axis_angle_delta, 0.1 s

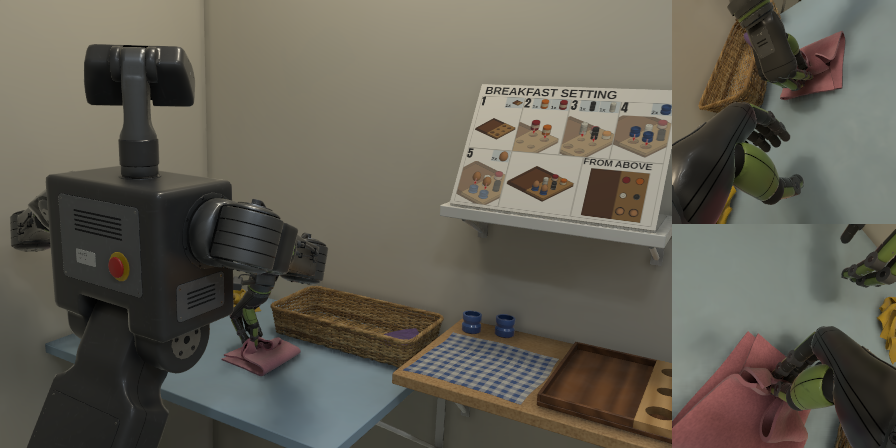R 470 149 32, 0 -30 -95, -1 95 -30, 0, tips 15 38 125, 22 52 126, 4 53 126, -13 47 122, -28 49 110. L 451 336 93, 0 0 -100, -51 86 0, 45, tips 15 -17 124, 21 -77 125, 4 -77 125, -13 -77 122, -28 -79 109. Base. Camera -708 -872 707, 81 53 -23, 55 -83 2

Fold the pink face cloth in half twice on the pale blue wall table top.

right position: -0.1 0.1 0.7; thumb: 0.5 3.9 -2.0; index: -0.4 -2.3 -1.1; middle: 0.1 -1.1 -0.5; ring: 0.0 0.1 0.0; little: 0.0 0.0 0.0
left position: 0.0 0.0 0.0; gripper: 4.5; thumb: 0.0 0.1 0.0; index: 0.0 -0.1 0.0; middle: 0.0 0.0 0.0; ring: 0.0 0.0 0.0; little: 0.0 0.0 0.0
base: 0.0 0.0 0.0
